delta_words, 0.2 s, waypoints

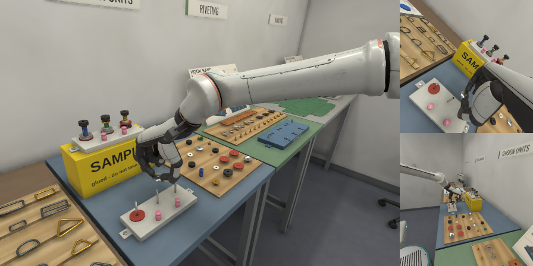R -98 375 501, 0 100 1, -86 0 51, 11, tips 24 42 155, 25 87 157, 9 61 103, -14 58 92, -30 56 83. Camera 441, 2 42 91, 100 -5 0

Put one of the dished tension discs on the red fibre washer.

R left 22 up 1 near 47 tipnear 1 cw 1 close 2t500501499i500498500m500500500r500500500l500500500
